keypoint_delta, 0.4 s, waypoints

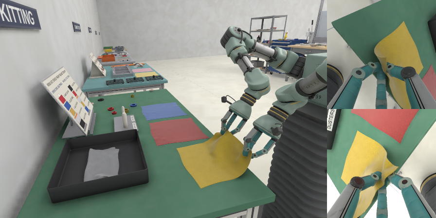R 243 414 752, -56 81 -14, 79 58 18, 0, tips 0 -7 148, 5 6 148, -7 6 149. L 280 414 591, -56 82 -14, -80 -58 -18, 0, tips 0 9 147, 5 -3 147, -5 -4 148. Base. Camera 481, -2 37 93, 100 5 0

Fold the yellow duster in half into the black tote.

R471450493492497498524516505t500521487i479485483m525483481 L470450493496498499524515505t500482490i477513483m522514483
